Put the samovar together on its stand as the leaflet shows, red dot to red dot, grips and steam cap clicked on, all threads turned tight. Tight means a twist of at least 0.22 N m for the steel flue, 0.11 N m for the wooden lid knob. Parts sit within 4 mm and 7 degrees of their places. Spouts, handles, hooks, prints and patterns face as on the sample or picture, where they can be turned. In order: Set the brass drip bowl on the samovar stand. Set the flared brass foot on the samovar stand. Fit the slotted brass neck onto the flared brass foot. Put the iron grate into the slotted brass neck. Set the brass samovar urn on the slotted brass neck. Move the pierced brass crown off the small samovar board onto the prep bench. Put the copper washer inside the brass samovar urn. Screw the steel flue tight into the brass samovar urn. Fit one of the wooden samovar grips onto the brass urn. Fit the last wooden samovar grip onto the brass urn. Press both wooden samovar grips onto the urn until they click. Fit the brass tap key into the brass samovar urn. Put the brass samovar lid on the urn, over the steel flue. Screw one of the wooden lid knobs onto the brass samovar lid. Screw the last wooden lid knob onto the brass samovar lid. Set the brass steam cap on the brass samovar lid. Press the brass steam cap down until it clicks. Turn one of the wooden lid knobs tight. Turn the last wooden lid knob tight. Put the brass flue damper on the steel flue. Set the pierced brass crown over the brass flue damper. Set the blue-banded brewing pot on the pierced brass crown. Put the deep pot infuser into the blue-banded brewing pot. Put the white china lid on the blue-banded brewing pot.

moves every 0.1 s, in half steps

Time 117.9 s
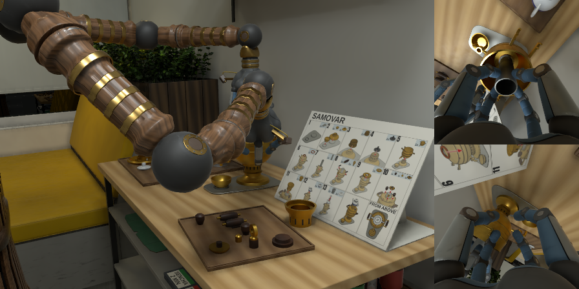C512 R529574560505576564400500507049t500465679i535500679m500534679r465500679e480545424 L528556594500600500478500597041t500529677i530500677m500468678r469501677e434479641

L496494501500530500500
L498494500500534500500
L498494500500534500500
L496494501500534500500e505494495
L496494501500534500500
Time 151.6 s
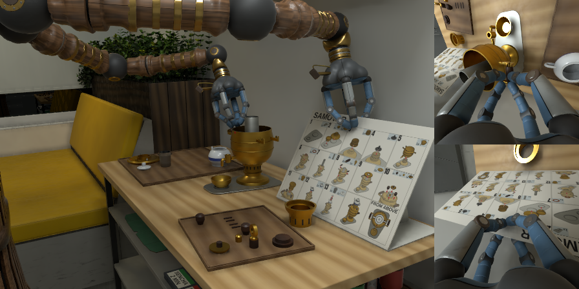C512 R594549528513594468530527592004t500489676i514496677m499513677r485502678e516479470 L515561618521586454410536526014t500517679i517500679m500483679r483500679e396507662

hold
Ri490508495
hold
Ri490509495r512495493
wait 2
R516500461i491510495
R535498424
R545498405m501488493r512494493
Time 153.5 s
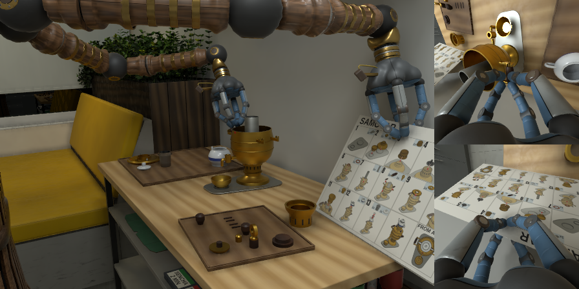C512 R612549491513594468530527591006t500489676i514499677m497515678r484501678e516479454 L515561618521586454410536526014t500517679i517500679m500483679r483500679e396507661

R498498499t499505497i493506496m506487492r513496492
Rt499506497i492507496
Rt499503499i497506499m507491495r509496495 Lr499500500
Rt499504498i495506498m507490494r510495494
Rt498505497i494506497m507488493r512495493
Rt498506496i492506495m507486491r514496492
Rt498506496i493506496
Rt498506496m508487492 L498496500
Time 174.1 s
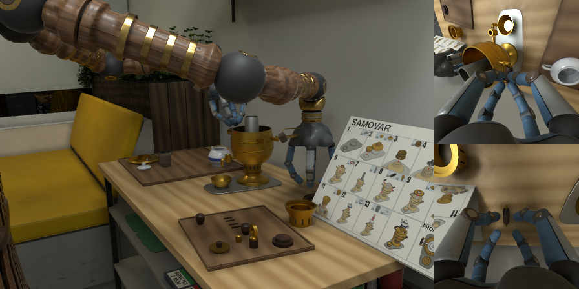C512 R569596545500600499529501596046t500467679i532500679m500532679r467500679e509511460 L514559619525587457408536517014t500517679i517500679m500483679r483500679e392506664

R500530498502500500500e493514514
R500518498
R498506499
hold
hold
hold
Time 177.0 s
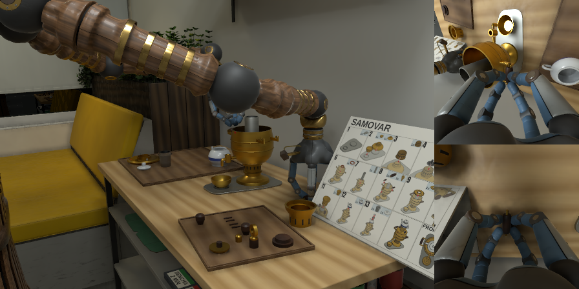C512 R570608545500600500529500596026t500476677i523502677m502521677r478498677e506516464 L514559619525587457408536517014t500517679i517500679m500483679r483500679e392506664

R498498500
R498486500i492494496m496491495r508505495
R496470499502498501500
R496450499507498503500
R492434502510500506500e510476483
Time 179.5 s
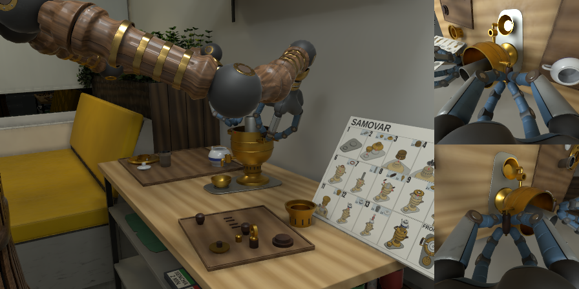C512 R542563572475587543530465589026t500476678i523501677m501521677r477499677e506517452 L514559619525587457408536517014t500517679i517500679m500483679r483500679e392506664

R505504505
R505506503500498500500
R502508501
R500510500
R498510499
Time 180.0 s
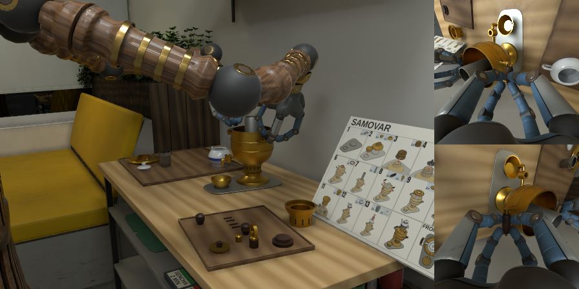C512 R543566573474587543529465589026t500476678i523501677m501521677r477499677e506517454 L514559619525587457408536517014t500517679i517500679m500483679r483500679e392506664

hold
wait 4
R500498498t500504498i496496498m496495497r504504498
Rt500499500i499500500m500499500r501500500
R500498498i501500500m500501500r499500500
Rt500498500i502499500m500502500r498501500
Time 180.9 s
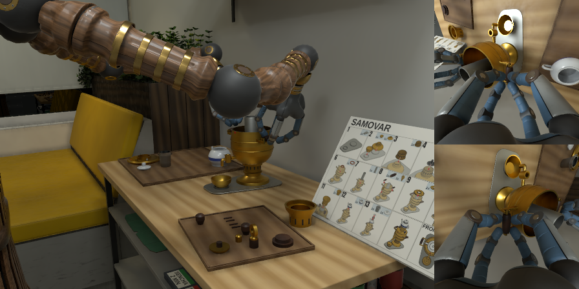C512 R543566573474587543529465589028t500474678i524502678m502522678r476498677e506518454 L514559619525587457408536517014t500517679i517500679m500483679r483500679e392506664

Rt500498500i502499500m499502500r498501500
R497494497t500498500i502499500m499502500r498501500
R497478488r498501500 L498504499
R495464481500502500500m500502500 L498508499
R496472484i502500500m500504500r498500500 L497506497
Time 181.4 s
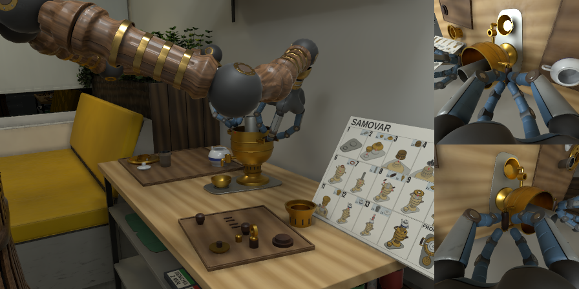C512 R543561570475587543530465589034t500472678i527501678m501525677r474499677e506517452 L514561619525587457408536517014t500517679i517500679m500483679r483500679e392507663

Rt500499500i503499501m499505501r497501501
hold
Rt500501501i500499501m499499501r500501502
Rt500507501i493500501m500493501r506500501
Rt500511500i489500500m500489500r511500500
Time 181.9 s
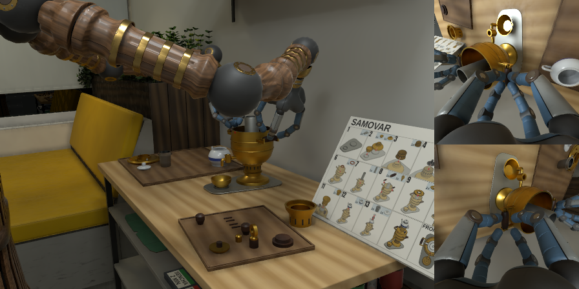C512 R543561570474587543530465589034t500473679i527500679m500527679r473500679e506516452 L514561619525587457408536517014t500517679i517500679m500483679r483500679e392507663

Rt500502499i498500499m500498499r503500499
Rt500504498i493500497m500493497r508500497
R498498499t500504500i495500500m500496500r504500500
Rt500503501i497500501m500497501r503500501
Rt500503501i498500501m500498501r502500501
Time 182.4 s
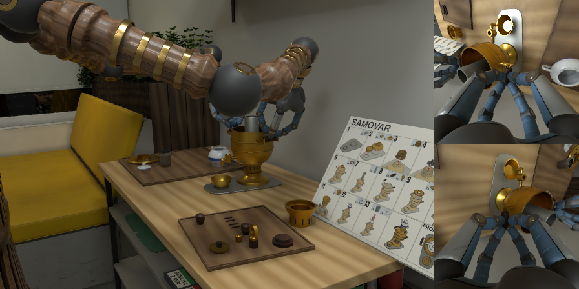C512 R543561570474587543530465589017t500482678i518500679m500518679r482500678e506516452 L514561619525587457408536517014t500517679i517500679m500483679r483500679e392507663

Rt500502499i496500498m500496498r504500498
Rt500501500i499500500m500499500r501500500
Rt500502499i496500498m500496498r504500498
Rt500505497i492500496m500492496r508500496
Rt500501500i499500500m500499500r501500500
Rt500498501i503500502m500504502r496500502
Rt500497502
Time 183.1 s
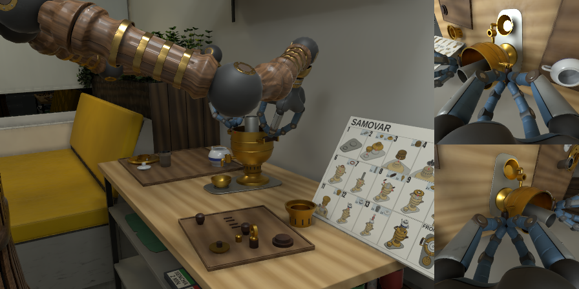C512 R543561570474587543530465589008t500485677i513500677m500513677r487500677e506516452 L514561619525587457408536517014t500517679i517500679m500483679r483500679e392507663

hold
Rm500501501r499500501
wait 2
R498502499 L500502498
R495506497e500498502 L500506498498498500500
R495510497 L498510499
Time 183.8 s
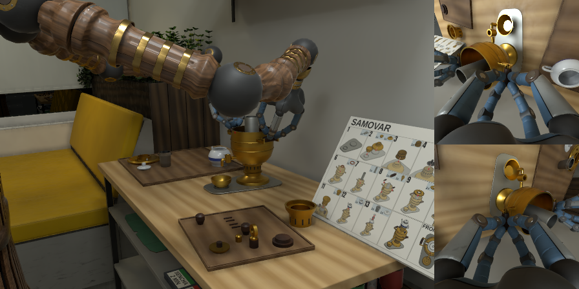C512 R542562570474587543530465589014t500483679i516500678m500517679r483500679e506517451 L514562619526586456408536516014t500517679i517500679m500483679r484500678e392508663

R500508498 L498510499500500500500
R498508500 L499510496
R498512500i501500501 L499512496
R498514500r500501500 L499516496r499500501
R498518500 L499518496
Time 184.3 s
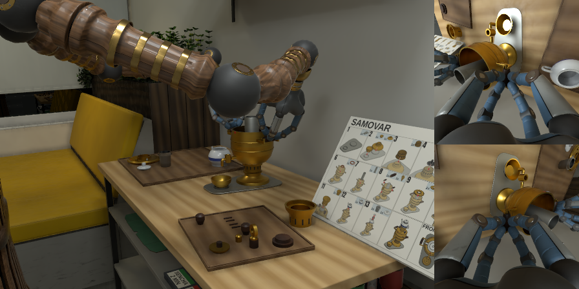C512 R542563570475586543529464589016t500483679i517501679m501518679r483500679e506517451 L514563619526586456408536516015t500517679i518498679m501482680r484500678e392509663

R498518500500502500500 L501518496m499502499
Ri500497500m499497499
Ri498495499m496496498 L499514496i498504499
Rm495495498 Lm496505498r500498500
Ri496494498m494495497 Li496506498
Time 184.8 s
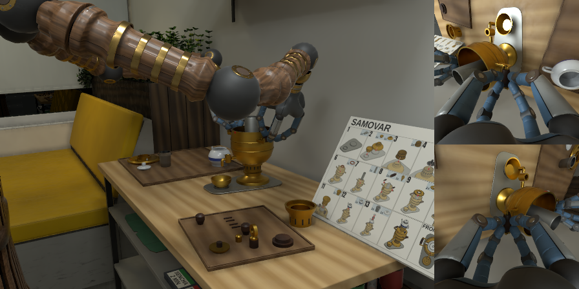C512 R542564570475586544530464588017t500483679i520503680m504520680r482499679e505518451 L514564619526586456408536516017t500517679i520497680m503480680r482501680e392510662

R498508499i496493498m493494497r501503499 Li495506498m495506498r501497500
R500510498i495493498m493493497r502503499 L498512499i495507497m495507497r501497499
R500512498i495492498m492493497 L498516499i494507497m494507497
R500516498i494491497m492492496 L495518497i493508497m493508497
Rm491492496 Li493509497m493508496r502497499
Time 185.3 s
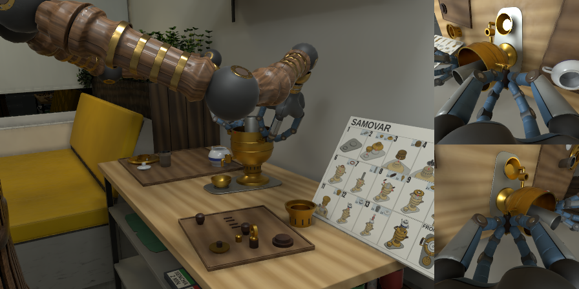C512 R542565570475586544530463588017t500483679i520503680m504520680r482499679e505518451 L514564619527586456408537516017t500517679i520496680m503480680r482501679e392510662

R500516498i493490497m490491496 L498518499i492510497m492509496
Ri492489496m489490495r503504499 Lm492510495r503497499
Rt500500501 Li491511496r503496499
Ri491488496m488489495 Lm491511495
R500518498i491487496r504504499 L498520499i490512495m491511494
R500520498i490487495m487488494 L498522499i490513495m490512494r504496498
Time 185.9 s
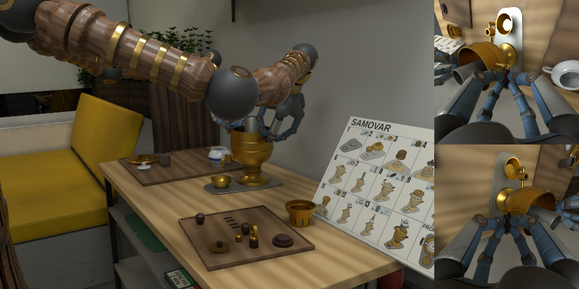C512 R542564570475586545530463588017t500483679i519503680m503520680r482499679e505519452 L514564619527585455409537516017t500517679i520497680m503480680r482501680e392511662

R498524499i490486494m486488493 L498526499i489513494
R498526499m486487493r504505498 L498528499i488514494m489513493
R500528498i489485494m485486493 L498530499r504495498
Ri488484494m485486492 Li487515494m488514493r505495498
Rm484485492 Li487515493m488515492
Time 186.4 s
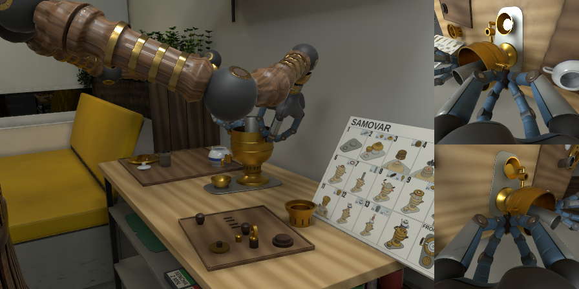C512 R542565570475585545530463588017t500483679i520503680m503520680r482499680e505519452 L514565619527585455409538516017t500517679i520497680m503480680r482501679e392511662

Ri487483493m483485491r505505497 Li486516493m487515492
Ri487482493m483484491 Li486517492m487516491
R498524499i486482493m482483491 L498524499t500501501i485517492r505495497
R498516499i486481492m482483490r505506497 L496516499m486517491r506495497e508492500
R500508498i485481492m481483490r506506497 L496508499i484518491
R499500496t500500499i485481491m481482489 L496500499m485518490
R497492495i485480491m480482489 L494494499i483518490r507493497
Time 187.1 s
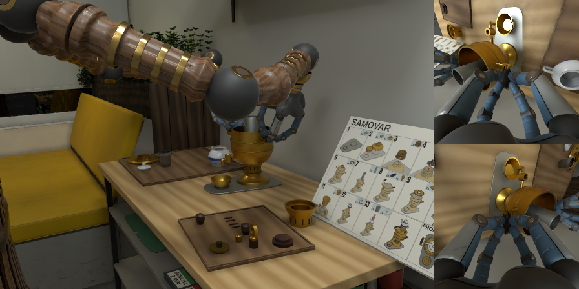C512 R543564570474586544530464588017t500482680i519502680m503519680r482498680e505518452 L514564619526586456408536516017t500518680i519499680m502482680r481502680e392509662

R497486495t500502499i485481490r507508496 L494486499t500498500
R502478489i484482490m481483489r508510496 L490478502502500501500t500497499i482516489m486517490r508492496
R506468482500500498500t500505498m480484489e509478496 L489468507505500503500t500494497m488516490r510491495
R502468467497498497500t500507497i483485489r509512495 L497460497509500504500t500501498i501503498m498496500r501496497
R494478448494496493500t500504498i499501499m501500500r506505497 L512454474516500508500t500507498i513497502m502484503r493499499
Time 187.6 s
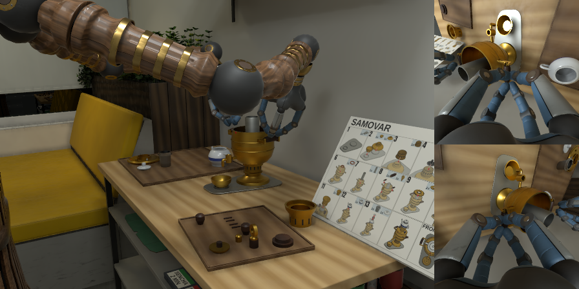C512 R543559567475587542529465589010t500480680i512488676m489510675r480499680e507515449 L514557620524588459408534517011t500520680i511511676m492490675r481500680e393505664

R488492431494496491500t500503499i504507502m507506503r503501498 L524456455522500513500t500513498i521494502m504477503r486501499e579426485
R482502416491494490500i505508503m508507504r502500499 L532458445526500516500t500516499i524489503m504476503r482502500e598420471
R476508407488490491500i504507502m507505502 L535460440529500518500t500514500i519492502m506481502r484501500e606426454
R474508408487488489500i502506501m505503501 L533464439531500519500e607430442
R470508408485488487500 L533470441531500517500e605434432
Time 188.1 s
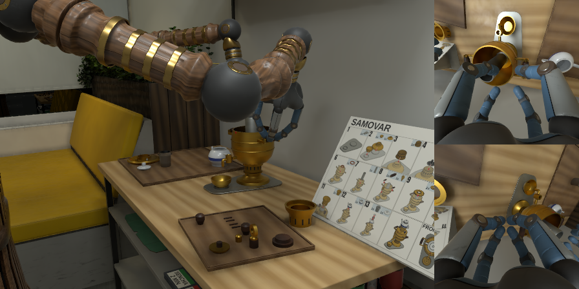C512 R538559544482593533519471594014t500483679i517498679m499517678r482499679e503516431 L522547606510598483404514524059t500540679i538501679m499461679r462500678e417484655

R470508408482486486500m501500501r501501500 L537476438528500516500e600444421
R472508408482486486500 L530496446522500513500e581470425
R472510408483486488500 L518528463514500507500e551502447
R471510410481486488500 L507544484507500503500e528520469
R469508413481488490500 L500542498e513520485
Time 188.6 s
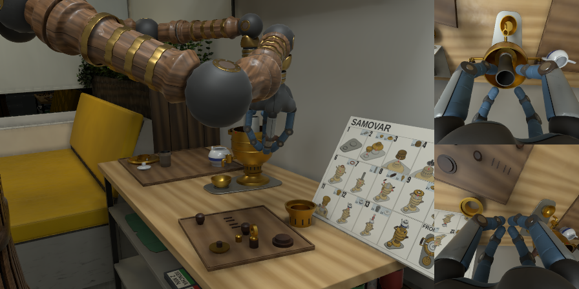C512 R531562520491598518505482598014t500483679i517500679m500517679r483500679e497514412 L528548594500600500403500525062t500541679i540500679m500459679r460500678e434478640

R471508412483488490500e478482443 L497528503t500495500i494500500m500506500r505500500
R473508412484488492500 L496514501t500489500i490500500m500511500r510500500
R476506417486490493500 Lt500492498i489500496m500512496r511500497
R477506429488492495500e484462450 L498502499t500483491i474500486m500527486r525500487
R482506443491494496500e491446455 Lt500476485i461499475m501539475r536500477
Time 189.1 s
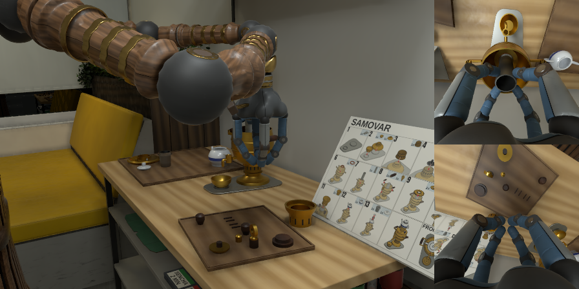C512 R524564496499600504494496600014t500483679i517500679m500517679r483500679e489508395 L529554594500600500403500525045t500532678i533501678m499467678r469500677e434480640

R485504452e486470466 L497498503t500473484i458498473m502541473r538499475
R488502468e487490480 Lt500475485
R492500485498500500500e497498497 Lr536499476
L496494501
L496490501
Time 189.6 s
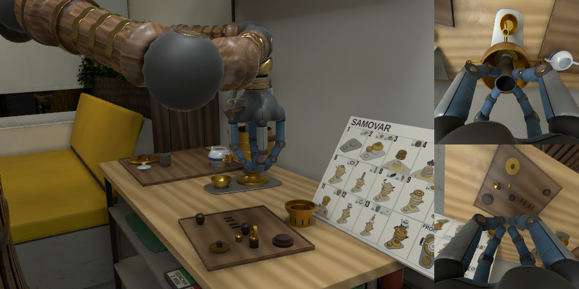C512 R522565487500600501492499600014t500483679i517500679m500517679r483500679e486504389 L529554594500600500403500525041t500530676i532501677m498469677r471500676e434480640

L496488501500502500500
L495486497500506500500
L493486496500508500500
L492490494500510500500
L495492495500508500500
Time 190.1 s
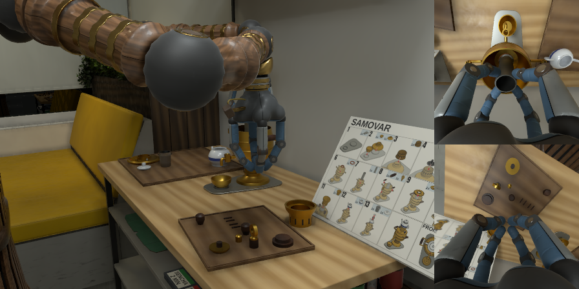C512 R522565487500600500492500600014t500483679i517500679m500517679r483500679e486504389 L528553594500600500404500529041t500530676i532501677m498469677r471500676e434480640

hold
Li459498473m504540473
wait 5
R496498501
hold
hold
R496498501t500496502i507500503m500505502r493500502
Rt500477507i536500510m500527507r466500509
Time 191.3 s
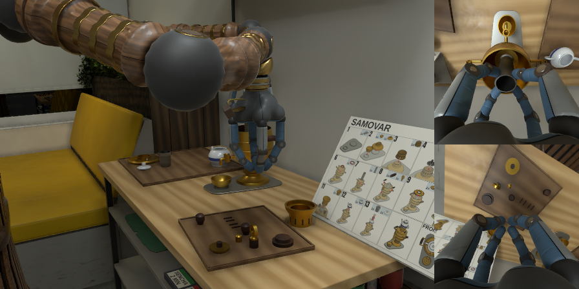C512 R522565487500600500492500600014t500483679i517500679m500517679r483500679e486504389 L528553593500600500405500532041t500530676i532502677m499469677r471500676e434480640

Rt500442508i578500505m500556508r415500503
Rt500423500i607500483m500573501r392500484
Ri585500476m500567493r409500471
Rt500467493i554500473r454500477 Li459497473m505540474r536499477
Rt500484495r480500485
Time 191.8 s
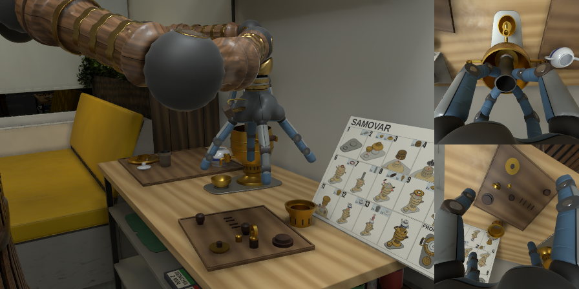C512 R522565487500600500492500600184t500399683i634500667m500603682r363500665e486504389 L528553593500600500405500532041t500530676i532501677m499469677r471500676e434480640

Rt500489496i512500490m500507497r491500492
hold
R496498501t500505499m500499499 Lt500477487i460497475m505538476r533500479
R495502497502500500500t500514500m500493500 L494494501t500482491i467497481m505531482r527500485
R494506493504500499500t500513500m500488500 L493496504500502500500t500486493i472496485m505526486r522500489
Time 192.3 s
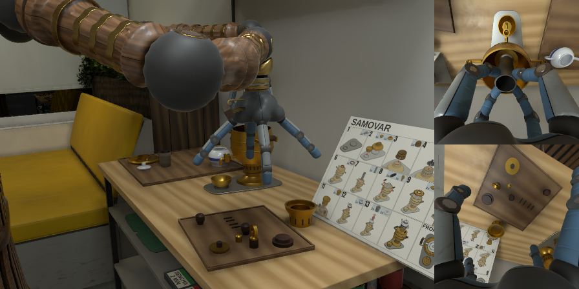C512 R522566487500600501492499600190t500396679i646500657m500606679r354500657e485504389 L528553593500600500405500532041t500530676i532502677m499469677r471500676e434480640

R493510487506498501500t500509500m500489500 L493498504t500488494i475496487m505523488r518500491
R492512485508498500500t500506500m500489500 L496500501t500490495i477496488m506520490r516499492
R494516483510498500500t500505500m500489500 L498502499t500491496i479496490m506519491r514499493
R493518481512498499500t500505500m500489500 L500504498t500493497i483497492m504515493r511500495
R493518479516498498500t500506500m500489500 Lt500497499i493499498m502506498r505500499
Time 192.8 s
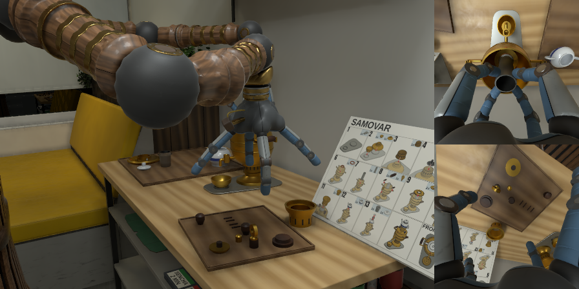C512 R521569483500600508490492599161t500408679i646500657m500589679r354500657e476509382 L528554594500600500405500532042t500530677i533502677m499468677r470500676e434480640

R493518479516496498500t500507500m500489500 L498500499t500501500i501500500m499500500r500501500
R493518477516496498500t500507500m500489500 Lm500499500r499500500
R493520477518496498500t500508500m500489500 Lt500501500i501500500m500499500r499500500
R493520477520498497500t500508500m500489500 Lt500502500i502500500m501498500r498500500
R493520477520498497500t500508500m500488500 L496498501t500503500i503500500m501497500r497500500
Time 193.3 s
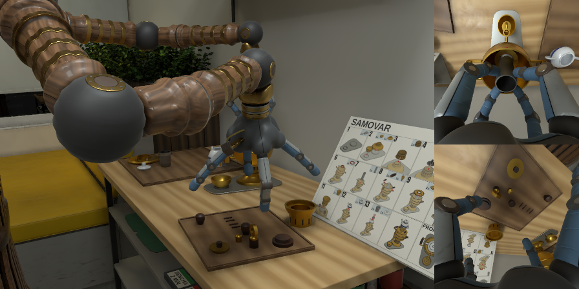C512 R519576477502596527486474596130t500421679i646500657m500571679r354500657e458518373 L528554593499600500405499532048t500533677i535502678m499466678r467501677e434480640

R493520477518496498500t500508500m500488500 L496484501t500503499r497500499
R491520480518496498500t500508500m500488500 L497466503
R493520479516498498500t500509500m500488500 L488452509t500500499
R493520481514498499500t500511500m500487500 L474446519t500503501i503499500m500496500r497500501e482474521
R492518483514498499500t500512500m500487500 L449466537t500507502i506499501m500493501r493500502e459480543
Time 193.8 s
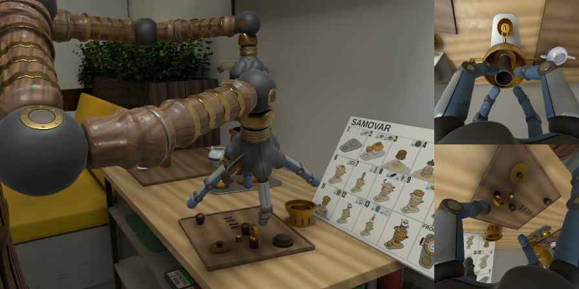C512 R518582471502591542483459589098t500435679i646500657m500553679r354500657e442526369 L526545595500600500405500532054t500536676i538502678m499463678r464501676e432476643

R492516485512498497500t500512500m500487500 L427494554t500507502i506498501m500493501r492500502e440502557
R492518485510498498500t500513500m500487500 L416518561498500500500t500505502i505499501e428514562
R495518487510498500500t500513499m500487499 L416528561t500503501r496499501
R495518489t500513499m500492499 L417534559
R498516490502500500500t500513500m500494500 L419534558m501499500e423522547
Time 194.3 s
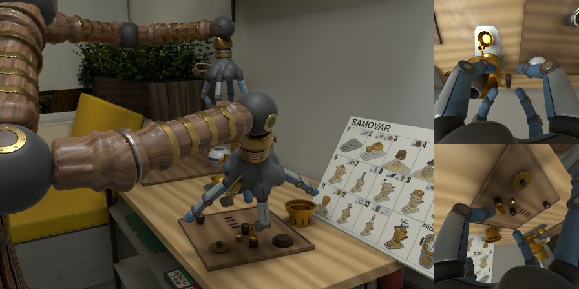C512 R517587468502586551481451585062t500454679i646500657m500535679r354500657e432531369 L507548609501600500405501532068t500544679i544500679m499456679r456500678e411479660

R499514494t500512500m500496500 L419534558e420518544
R496510499m500499500 L417534559e419518540
R496506501500500500500t500502499i499500502m500493498r501500501 L417536559e421522533
Rt500501500i501500500m500499500r500499500 L417534559500502502500e419520530
Rt500502499i500500501m500498499 L419534558e416518526
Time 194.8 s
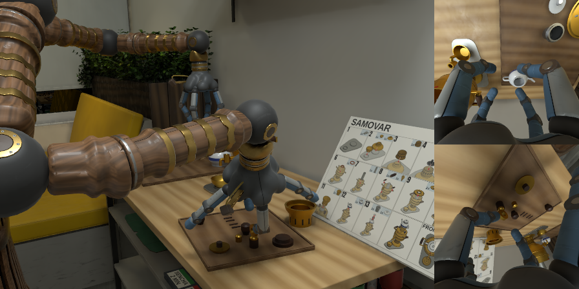C512 R517590467502586552481450584042t500467678i646500657m500529678r354500658e431532369 L485558626500600500406500533069t500545679i544500679m500456679r456500679e387484671

Rt500507498i496500503m500493497r504500503 L419536558e415518522
Rt500501501i499500500m500501501r500501500 L419534558e414516518
Rt500499500i501500499m500499500 L419534558e413514514
Rt500504498i498500502m500494497r503500503 L419534558e412512511
Rt500501501i502500499m500503501r499500499 L419534558e413512506
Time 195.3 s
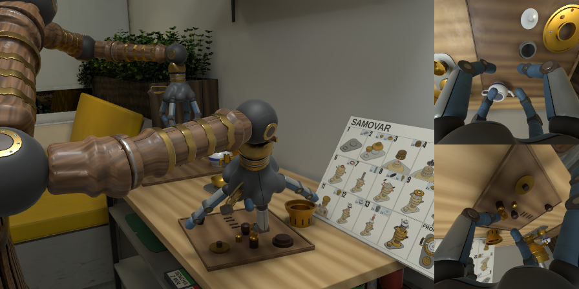C512 R517590467502586551481450584038t500469678i645500658m500526678r355500658e431532369 L463568642500600500406500533069t500545679i544500679m500456679r456500679e361488676

L419534558e414512502
Rt500498502 L419536556e413512498
L419534556e417508495
L419534558e420506492
L421536558e423506489
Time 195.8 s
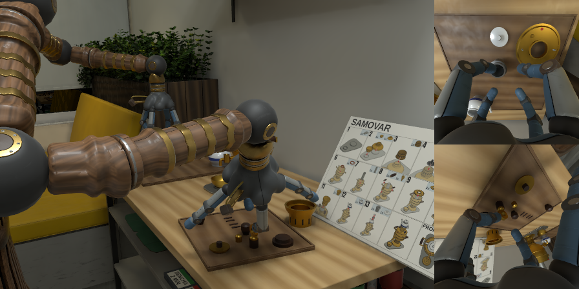C512 R517590467502586551481450584039t500470679i646500657m500529679r354500657e431532369 L438580660500600500406500533069t500545679i544500679m500456679r456500679e336491676

L423538555e429508486
L430540550500502500500e437510484
L438542543e451512485
L452542532e466514487
L466540522
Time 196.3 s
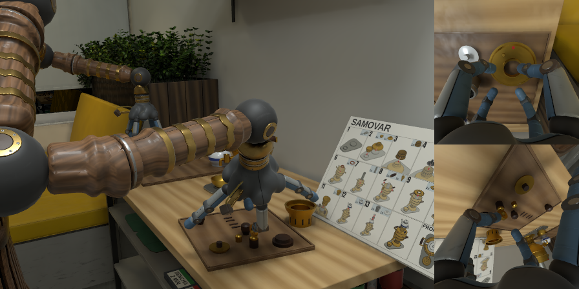C512 R517590467502586551480450584039t500470679i646500657m500529679r354500657e431532369 L420591674500600499406500534069t500545679i544500679m500456679r456500679e320494671

L480534513
L489526505
L494514501
hold
L500498498
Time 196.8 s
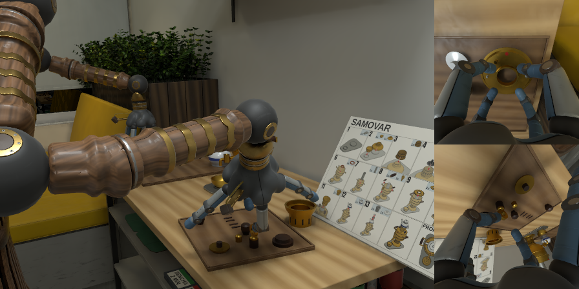C512 R517590467502586551481450584039t500470679i646500657m500529679r354500657e431532369 L417598676500600499406500534069t500545679i544500679m500456679r456500679e318497670

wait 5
R500498498
hold
R500500498
hold
hold
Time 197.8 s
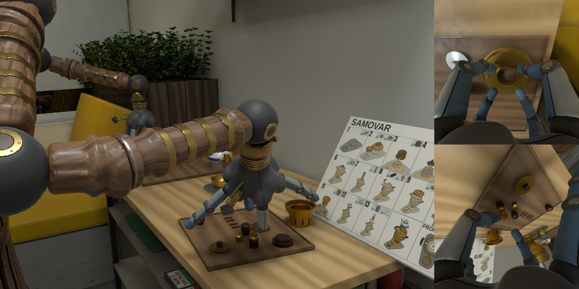C512 R517590467502586551481450584039t500470679i646500657m500529679r354500657e431532369 L418597676500600500406500534069t500545679i544500679m500456679r456500679e318497670

L498510500
L498520500t500497500i497500500m500502500r502500500
L500518498t500491500i491500500m500508500r508500500
L500508500t500488500i488500500m500512500r511500500
L498502500t500496500i493500500m500508500r508500500
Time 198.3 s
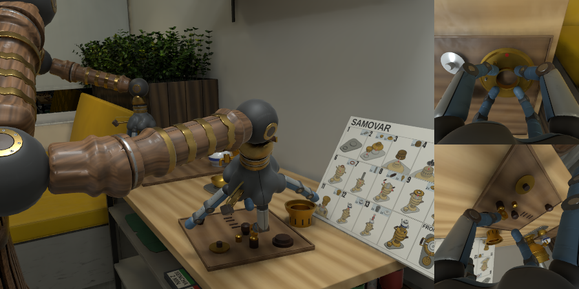C512 R517590467502586551481450584039t500470679i646500657m500529679r354500657e431532369 L418601676500600500406500534054t500536680i536500679m500463679r462499679e318500670

Lt500497498i495500498m500504498r504500498
Lt500496497i494500496m500505496r506501496
Li495500497m500504497
Lr504501498
Li497500499m500503499r504500499
Lt500498500i496500499
Lt500497499i495500498m500505499r505500499
L498502499t500496499i494500498m500505499r506500499
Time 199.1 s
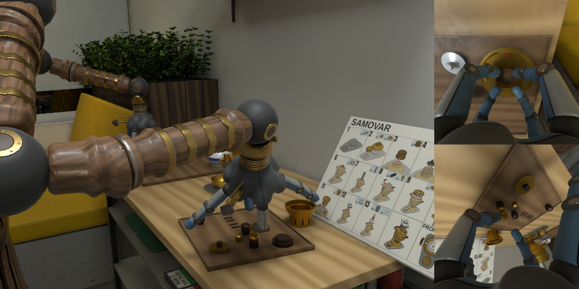C512 R517590467502586551481450584039t500470679i646500657m500529679r354500657e431532369 L418601676500600500406500534046t500532677i532500677m500467676r466500676e318499670

Li493500498m500506498r507500498
Lt500497499i492499497m499507497r508500497
R498508499 Lt500497499i491499497m499508497r509499497
R498518499 Lt500496498i490499496m500509496r510499496
R500524498 Li488499495m500510496r511499495
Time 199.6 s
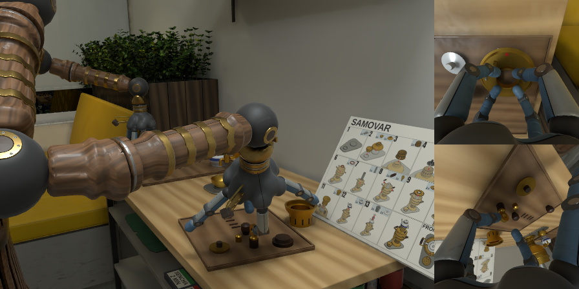C512 R517592467502586551481450584039t500470679i646500657m500529679r354500657e431533370 L418601676500600500406500534042t500530676i532501677m500468677r467501677e318499670

R500526500 Lt500495497i487499494m500511495r513499494
R498524500 Lt500494497m500512494r514499494
R498520499t500503500m500497500e500500500 Li486499493m500513494
R498512499t500506500m500495500e505490495
R498506499m500495500e508484492
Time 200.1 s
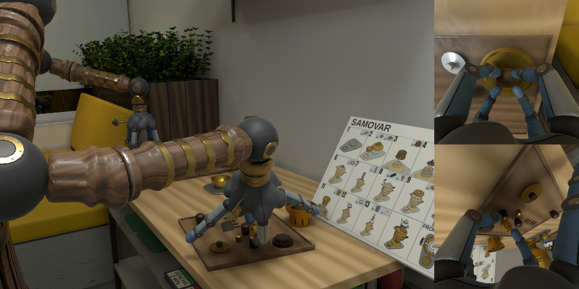C512 R517598467502586551481450584034t500473679i646500657m500527679r354500657e430534370 L418601676500600500406500534042t500530676i532501677m500468676r467501677e318499670

Rt500505500m500495500e506488492 Li486499494
R500498500t500502499m500497499
Rt500505498i498500502m500493497r503500503
Rt500508496i494500505m500489494r506500505
Rt500509496i491500508m500488494r508500506
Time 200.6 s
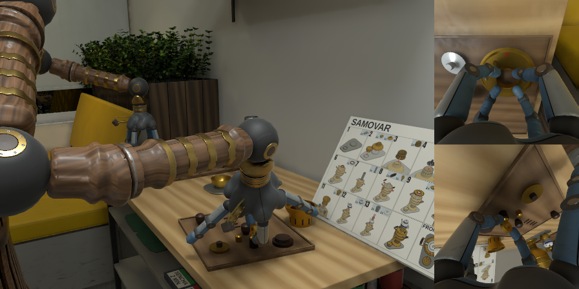C512 R517599467502586551481450584025t500478679i645500658m500522678r355500659e431532369 L418601676500600500406500534042t500530676i532501677m500468676r467501677e318499670

Ri492500506r508500506
Rt500508496i492500506r508500506
Ri492500506r508500505
Ri492500505r508500505
Ri492500505r508500505
